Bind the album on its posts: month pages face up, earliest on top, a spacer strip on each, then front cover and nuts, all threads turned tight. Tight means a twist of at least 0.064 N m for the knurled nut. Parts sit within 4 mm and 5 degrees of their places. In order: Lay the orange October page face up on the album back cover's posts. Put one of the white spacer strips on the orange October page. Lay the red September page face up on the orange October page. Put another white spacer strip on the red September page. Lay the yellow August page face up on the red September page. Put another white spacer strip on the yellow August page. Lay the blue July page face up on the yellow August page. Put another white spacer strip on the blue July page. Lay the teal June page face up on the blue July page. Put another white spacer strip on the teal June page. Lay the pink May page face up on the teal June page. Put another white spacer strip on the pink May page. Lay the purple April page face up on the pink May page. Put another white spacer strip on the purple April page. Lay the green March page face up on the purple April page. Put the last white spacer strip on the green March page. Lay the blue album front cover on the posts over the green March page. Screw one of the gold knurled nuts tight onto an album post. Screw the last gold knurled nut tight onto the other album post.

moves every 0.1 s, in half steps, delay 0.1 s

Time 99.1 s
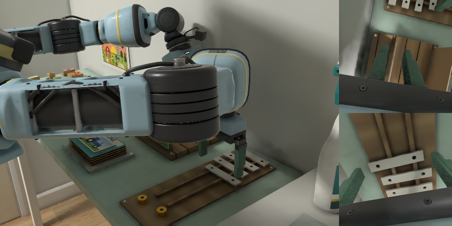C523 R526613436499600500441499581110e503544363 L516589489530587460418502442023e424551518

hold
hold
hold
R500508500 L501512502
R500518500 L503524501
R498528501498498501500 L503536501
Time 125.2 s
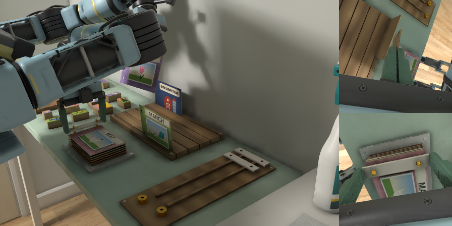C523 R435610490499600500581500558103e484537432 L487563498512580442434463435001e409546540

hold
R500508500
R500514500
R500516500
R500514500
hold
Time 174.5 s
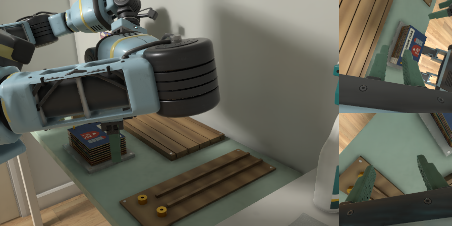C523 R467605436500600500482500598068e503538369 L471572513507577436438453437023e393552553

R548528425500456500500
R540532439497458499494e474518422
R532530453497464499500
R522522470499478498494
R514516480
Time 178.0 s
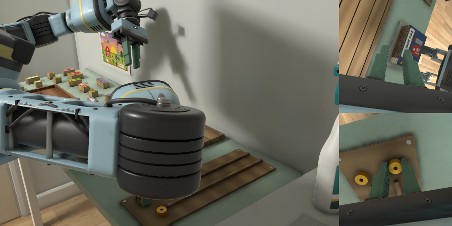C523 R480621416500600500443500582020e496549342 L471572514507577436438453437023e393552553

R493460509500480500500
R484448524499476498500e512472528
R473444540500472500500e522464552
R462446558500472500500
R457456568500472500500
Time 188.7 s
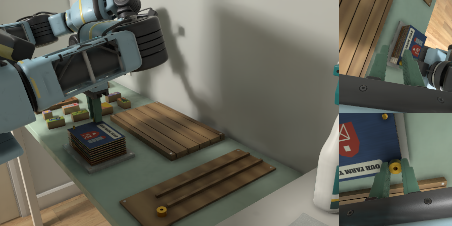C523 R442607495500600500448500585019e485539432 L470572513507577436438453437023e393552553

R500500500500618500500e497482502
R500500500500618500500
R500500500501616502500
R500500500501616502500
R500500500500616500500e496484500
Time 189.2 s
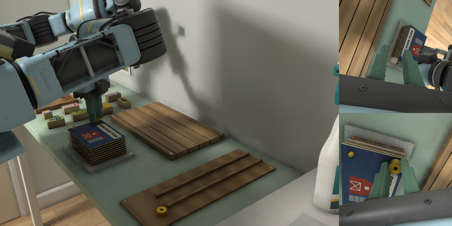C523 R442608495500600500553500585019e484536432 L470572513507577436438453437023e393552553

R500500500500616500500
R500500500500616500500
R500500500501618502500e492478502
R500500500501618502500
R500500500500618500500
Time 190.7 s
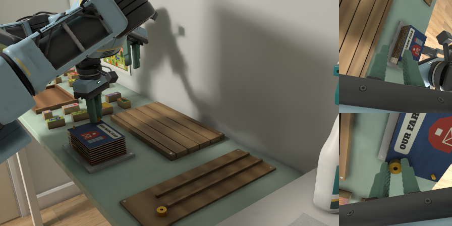C523 R442608495500600500462500407019e478522433 L471572513507577436438453437023e393552553

R500500500500450500510
R500500500500400500508
R502500499500384500500
R502500499500384500500e511518496
R500500500499384498500
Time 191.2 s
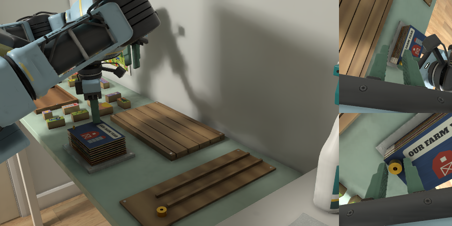C523 R442608495499600500531500405027e480526433 L471572513507577436438453437023e393552553

R498500501501382497500
R498500501500382500500
R502500499500382500500
R502500499500384500500
R500500500500384500500e504514500
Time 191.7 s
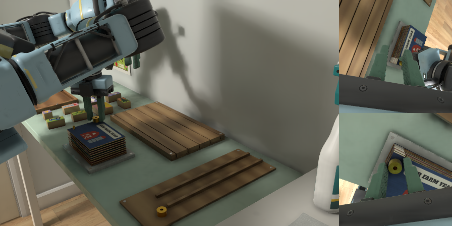C523 R443608495500600500599500485027e483532432 L471572513507577436438453437023e393552553

R498500501500384500500
R500500500502382499500
R500502500502382499500
R500500500499382498500
R500500500499384498500e501508502
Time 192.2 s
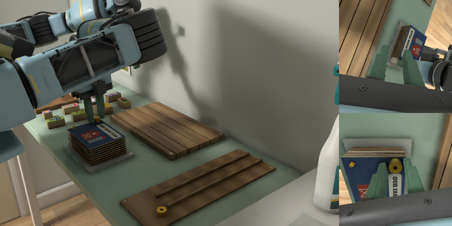C523 R442608495500600500557500582027e484536432 L471572513507577436438453437023e393552553

R500500500500384500500
R500500500500384500500
R500500500500384500500
R500500500500384500500
R500500500500382500500e502506499
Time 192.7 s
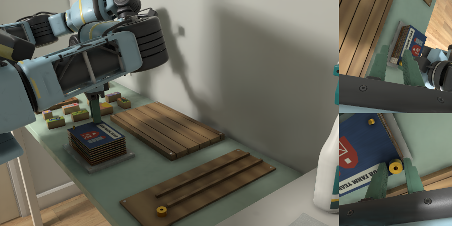C523 R442608495500600500452500588027e485540432 L470572513507577436438453437023e393552553

R500500500501384497500
R500500500501384497500
R500500500500384500500
R500500500498392501500
R500500500499432498500
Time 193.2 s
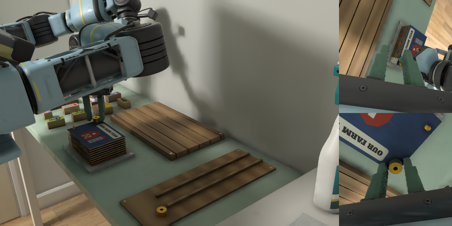C523 R442608495500600500400500497027e486542431 L470572513507577436438453437023e393552553

hold
R500500500
hold
R500500500500500500496
R500500500
R500500500500500500496
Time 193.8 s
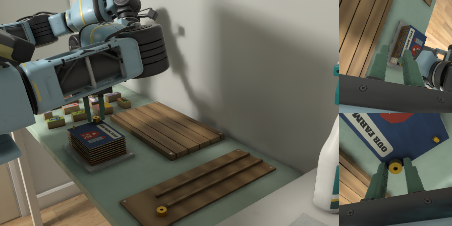C523 R442608495500600500403500477024e486543432 L471572513507577436438453437023e393552553

R500500500500500500496
R500500500500500500496
hold
R500500500500508500500
R500500500501550502506e498490501
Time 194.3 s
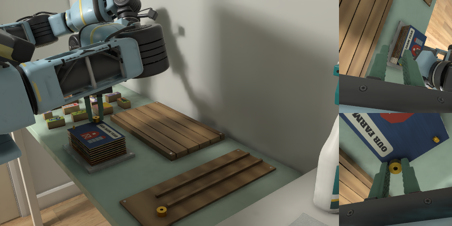C523 R442608495500600500402500478020e486543432 L470572513507577436438453437023e393552553

R500500500501594502500
R500502500500614500500
R500502500501616502500
R500502500501616502500e501490497
R502502499499616503500
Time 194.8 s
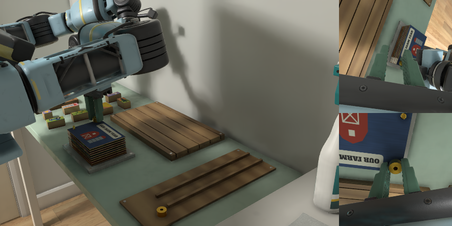C523 R442608495500600501423500564020e485541432 L470572513507577436438453437023e393552553

R502502499498616501500
R502502499500616500500
R502502499500618500500e495482503
R502502499500618500500
R500502500500616500500
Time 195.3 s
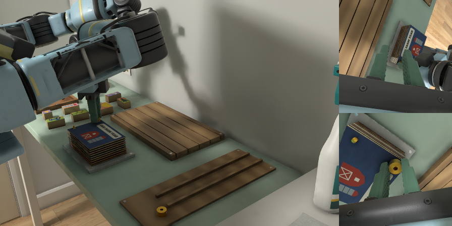C523 R442608495500600500523500597020e485538432 L470572513507577436438453437023e393552553

R500502500500616500500
R500502500500618500500
R500502500501616502500e496484500
R500502500501616502500
R500500500500616500500
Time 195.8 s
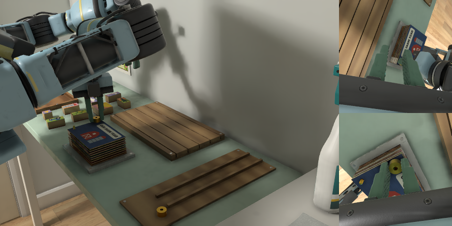C523 R442608495500600500597500523020e484534432 L470573513507577436438453437023e393552553

R500500500500616500500
R500500500501618502500e492480502
R500500500499618503500
R500500500498616501500
R498500501500616500500
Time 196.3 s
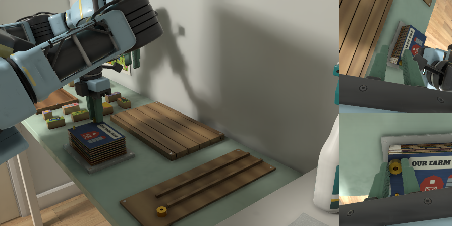C523 R443608495500600500564500423020e482529432 L470572513507577436438453437023e393552553

R498500501500616500500e486472504
R498500501501618502500
R500500500500610500500
R500500500500566500500
R500500500500522500500
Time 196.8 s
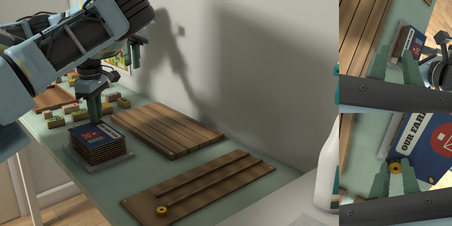C523 R442608495500600500466500406020e479523433 L470572513507577436438453437023e393552553

hold
hold
R500500500500450500510
R500500500500402500507
R500500500500386500500
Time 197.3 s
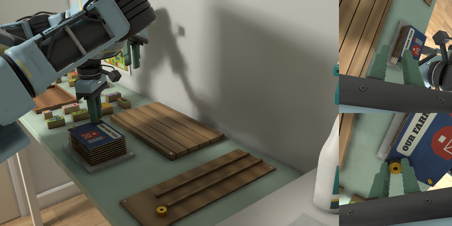C523 R442608495500600500487500401026e479524433 L470572514507577436438453437023e393552553

R500500500500384500500
R500500500500382500500e508516498
R500500500502384499500
R500500500501384497500
R500500500499382498500
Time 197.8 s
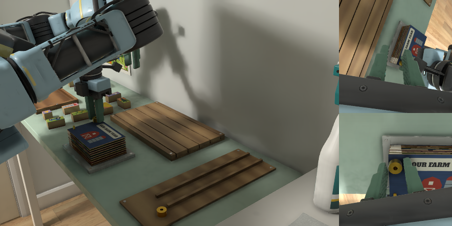C523 R442608495500600500583500444027e482529432 L470572514507577436438453437023e393552553

R500500500500382500500
R502500499500384500500
R502500499500384500500
R500500500500384500500e501510502
R498500501502384499500
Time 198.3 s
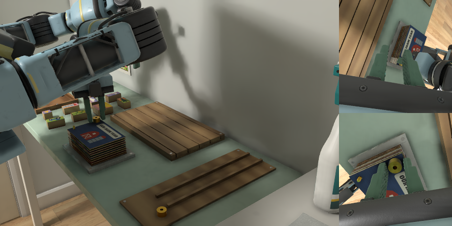C523 R443608495500600500587500550027e484535432 L471572513507577436438453437023e393552553

R498500501502382499500
R500500500499382498500
R502500499499384498500
R500502500500384500500e503510498
R500500500500384500500
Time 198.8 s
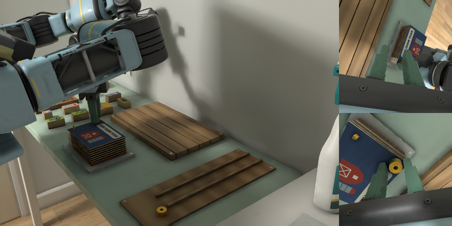C523 R443608495500600500494500600027e485539432 L470572513507577436438453437023e393552553

R500500500500384500500
R500500500499384498500
R500500500499382498500e500502500
R500500500500384500500
R500500500500384500500
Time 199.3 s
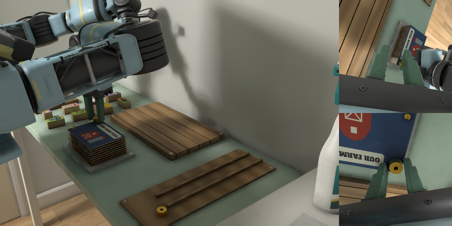C523 R442608495500600500408500540027e485541432 L471572513507577436438453437023e393552553

R500502500500390500500
R500500500500432500500
R500500500500478500500
hold
hold
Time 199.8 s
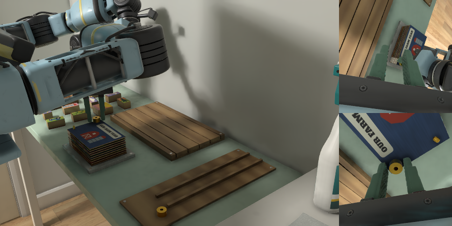C523 R442608495499600500403499478027e486543431 L470572513507577436438453437023e393552553

R500500500500500500496
hold
R500500500500500500496
hold
R500500500500500500496
hold
R500500500500526500500
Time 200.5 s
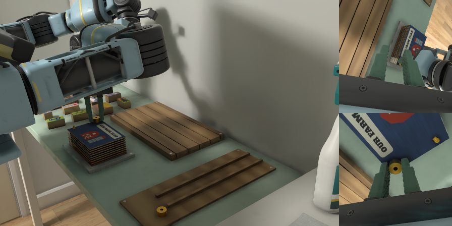C523 R442608495499600500403499477020e486543431 L470572513507577436438453437023e393552553

R500500500500574500500
R500500500500606500500e497484502
R500502500500616500500
R500502500500616500500
R500502500500616500500
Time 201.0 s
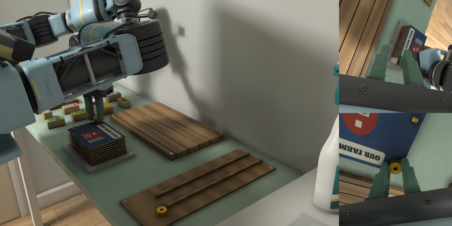C523 R442608495500600500417500555020e485541432 L470572513507577436438453437023e393552553

R500502500500616500500
R502502499501616502500e497486502
R502502499501618502500
R502502499498618501500
R502502499498616501500
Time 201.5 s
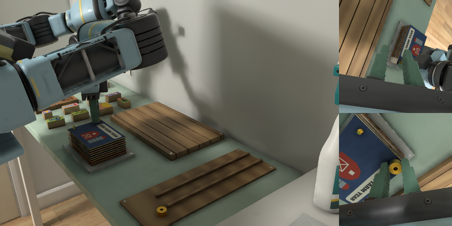C523 R442608495500600500501500600020e485538432 L470573514507577436438453437023e393552553

R502502499500618500500
R502502499500618500500e496482500
R502502499500618500500
R500502500500616500500
R500500500500616500500
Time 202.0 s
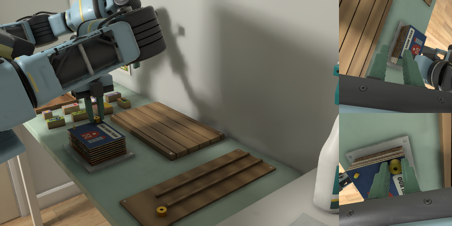C523 R442608495500600500590500544020e484535432 L470572513507577436438453437023e393552553

R499500498500616500500
R499500498500616500500e492480502
R499500498501616502500
R500500500501616502500
R500500500498616501500e489478504
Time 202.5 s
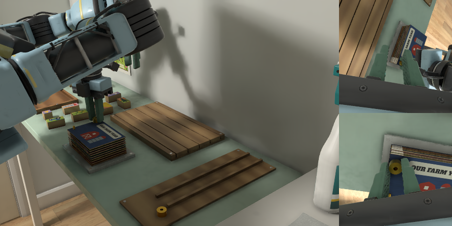C523 R442608495500600500579500439020e482531432 L470573514507577436438453437023e393552553

R500500500499618503500
R500500500500616500500
R498500501500618500500
R498500501500590500500
R500500500500542500500
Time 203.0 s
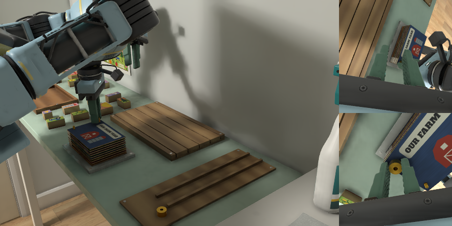C523 R442608495500600500480500402020e480525433 L471572513507577436438453437023e393552553

hold
hold
R501500502500450500510
R500500500500402500507e510516497
R500500500500386500500
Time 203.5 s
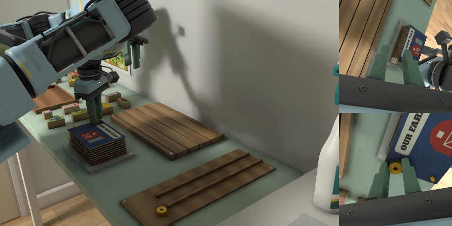C523 R442608495500600500477500403028e480525433 L470572513507577436438453437023e393552553

R500500500500382500500
R500500500502384499500
R500500500502384499500
R502500499499384498500
R500500500499382498500e503512501
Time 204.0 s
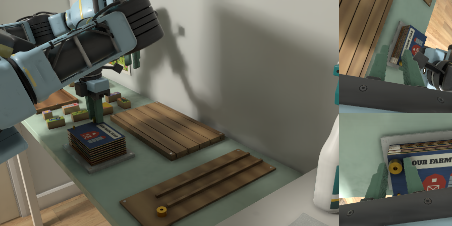C523 R442608495500600500576500435027e483531432 L470572513507577436438453437023e393552553

R500502500500382500500
R500500500500384500500
R500500500500384500500
R500500500500382500500
R500500500502382499500e503506498
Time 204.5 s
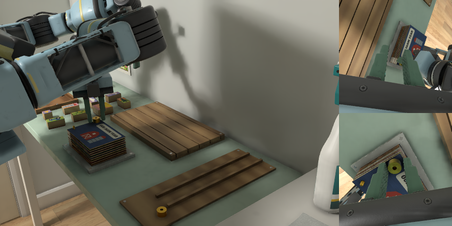C523 R442608495500600500592500539027e484536432 L470572513507577436438453437023e393552553

R500500500502384499500
R500500500499384498500
R500502500499384498500
R500500500500384500500
R500500500500382500500
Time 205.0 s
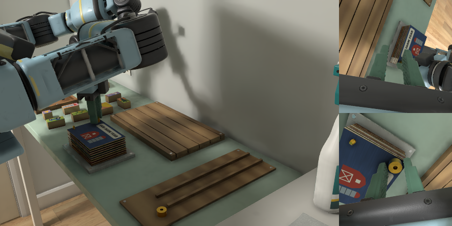C523 R442608495500600500506500600027e485539432 L471572513507577436438453437023e393552553

R500500500500382500500
R500500500499382498500e500502500
R500500500499384498500
R500500500500384500500
R500502500500384500500
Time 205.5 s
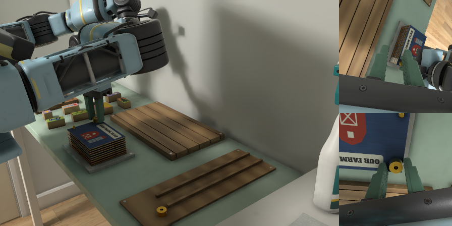C523 R442608495500600500413500549027e485541432 L470572513507577436438453437023e393552553

R500500500500390500500
R500500500500432500500
R500500500
R500500500500496500500
hold
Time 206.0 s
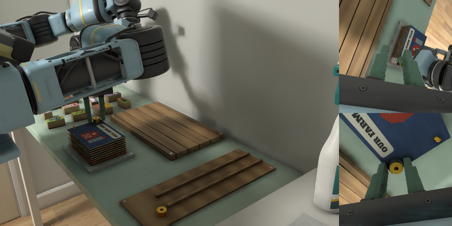C523 R442608495500600500403500478027e486543431 L470572513507577436438453437023e393552553

hold
R500500500500502500496
hold
R500500500500500500496
hold
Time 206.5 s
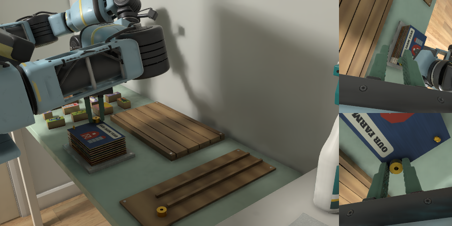C523 R442608495500600500403500478023e486543431 L470572513507577436438453437023e393552553

R500500500500500500496
hold
R500500500500508500500
R500500500500550500500
R500500500500594500500e498488501
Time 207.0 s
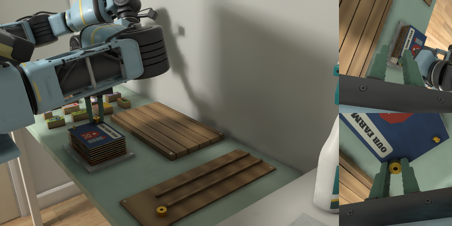C523 R442608495500600500401500485019e486543431 L470572513507577436438453437023e393552553

R500500500500612500500
R500500500500614500500
R500500500500616500500
R500500500500616500500e497486502
R500500500501618502500
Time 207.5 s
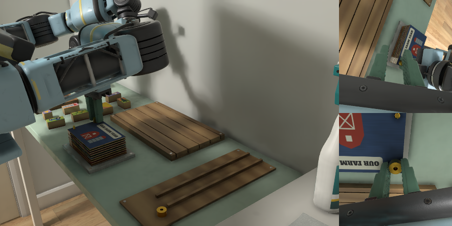C523 R442608495500600500430500572019e485541432 L470572513507577436438453437023e393552553

R500500500501618502500
R500500500501616502500
R500500500501616502500e497488502
R500500500500616500500
R500500500500616500500
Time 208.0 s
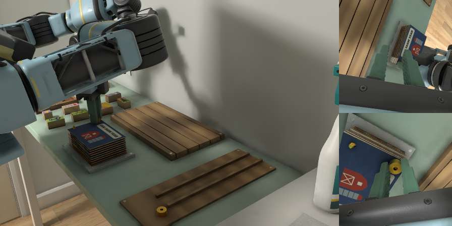C523 R442608495500600500533500594019e485538432 L470572513507577436438453437023e393552553

R500500500501618502500e496482500
R500500500501618502500
R500500500500616500500
R500500500500616500500
R499500498501616502500
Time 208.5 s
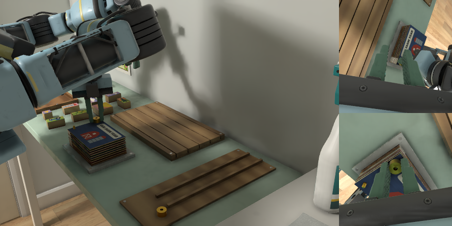C523 R442608495500600500599500512019e483534432 L470572513507577436438453437023e393552553

R499500498501616502500e494482501
R500500500501618502500
R500500500501618502500
R500500500499616503500e490480503
R500500500499616503500
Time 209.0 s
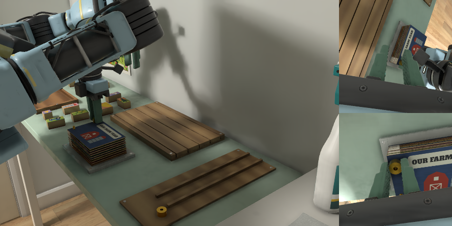C523 R442608495500600500555500416019e482530432 L470572513507577436438453437023e393552553

R501500502500618500500
R498500501500610500496
R500500500500570500500
R500500500500524500496
hold
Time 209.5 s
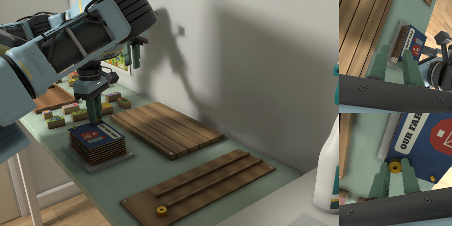C523 R442608495500600500464500407020e479525433 L470572514507577436438453437023e393552553

hold
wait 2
R500500500500458500510
R500500500500416500508
R502498499500402500500
R501498502500400500500e509512495
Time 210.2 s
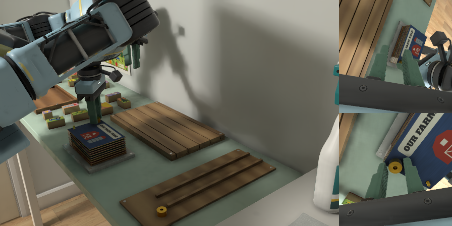C523 R442608495500600500494500400027e480527433 L470572513507577436438453437023e393552553

R500500500500398500500
R498500501502400499500
R500500500502400499500
R500500500499398498500
R502500499499398498500
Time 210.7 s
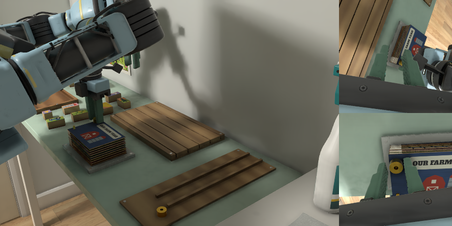C523 R442608495500600500577501437027e483531432 L470572513507577436438453437023e393552553

R500500500500408500500
R500500500500442500500
R500502500500480500500
hold
R500500500500500500500
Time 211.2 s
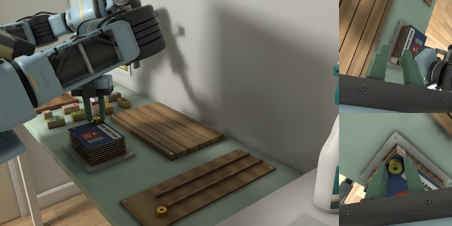C523 R442608495500600500600500496027e484535432 L471572513507577436438453437023e393552553

hold
R500500500500500500496
hold
R500500500500500500496
R499500498500500500496
R499500498500500500496
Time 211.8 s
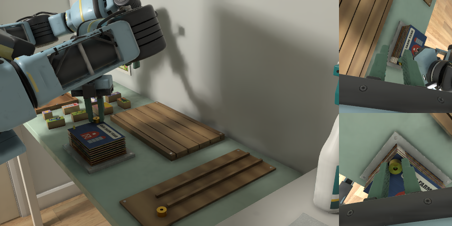C523 R443608495500600500600500497021e484535432 L470572513507577436438453437023e393552553

R500500500
R500500500500506500496e497492502
R500500500500536500500
R500500500500568500500
R500500500500584500500
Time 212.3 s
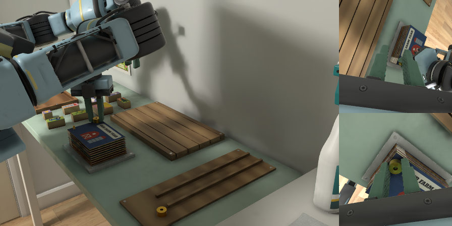C523 R442608495500600500599500485020e483533432 L471572513507577436438453437023e393551553

R500500500500586500500
R500500500501586502500e494484501
R498500501501586502500
R497500499500588500500
R500500500500588500500
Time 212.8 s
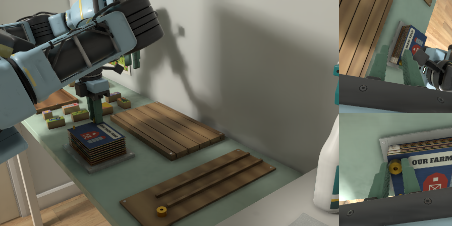C523 R442608495500600500558500419020e482530432 L470573513506577436438453437023e393552553

R500500500501582502500
R501500502501568502500
R500500500500540500500
hold
hold
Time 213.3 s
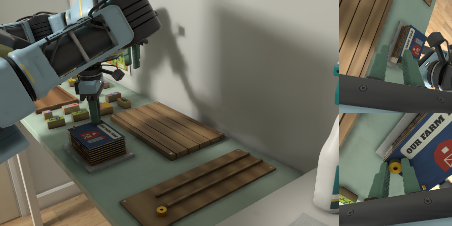C523 R442608495500600500497500400020e481527433 L471572513507577436438453437023e393552553

R500500500500500500514
hold
hold
hold
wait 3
R500496500
